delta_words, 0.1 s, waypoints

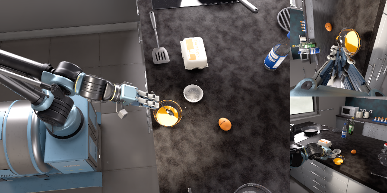R 18 948 444, 83 55 4, -56 82 11, 7. Camera 1980, -1 90 44, 100 2 0

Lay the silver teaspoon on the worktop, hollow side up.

R right 30 near 60 tipnear 28 ccw 9 tipleft 8 close 2
